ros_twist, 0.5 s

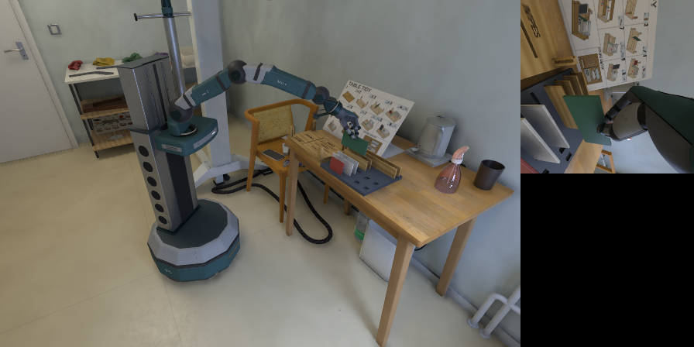R 841 174 910, 53 -38 -76, 58 82 0, 0, tips 15 41 124, 16 56 125, 7 44 64. Base. Camera 922 -1018 1475, -34 76 -56, 92 40 -2

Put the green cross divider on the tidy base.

twist: {linear: {x: -0.024, y: -0.005, z: 0.003}, angular: {x: 0.04, y: -0.04, z: -0.02}}
gripper: {position: 0.000}
thumb: {thumb_x: 0.000, thumb_y: 0.000, thumb_z: 0.000}
index: {index_x: 0.000, index_y: 0.000, index_z: 0.000}
middle: {middle_x: 0.000, middle_y: 0.000, middle_z: 0.000}
cmd_vel: {linear: {x: 0.000, y: 0.000}, angular: {z: 0.000}}
